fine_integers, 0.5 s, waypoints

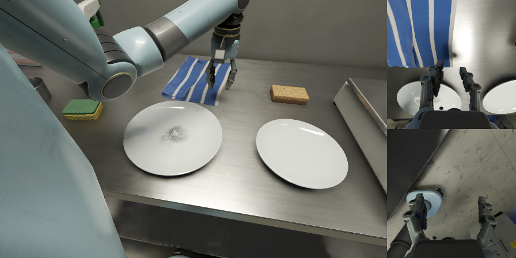R 485 -406 889, 0 0 -100, 0 -100 0, 104. L 466 414 967, -1 0 -100, 60 -80 -1, 38. Camera 117 65 1289, 39 55 -73, 82 -58 0
48543,-40573,88865,31410,6,-17,10400,46577,41447,96668,-29709,-10001,81,3786

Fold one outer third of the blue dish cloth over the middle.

48544,-40563,88872,31410,5,-10,10400,46223,42776,90665,-29326,-11149,191,3786
